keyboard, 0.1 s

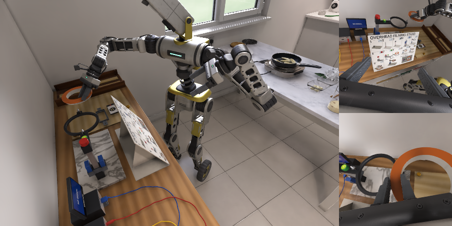R -495 538 814, -49 70 -52, -73 0 68, 24. L 76 404 667, -80 59 9, 6 -8 100, 110. Base. Camera 849, -3 64 77, 100 5 0

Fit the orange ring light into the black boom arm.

R> d7 r1 s10 q4 x24
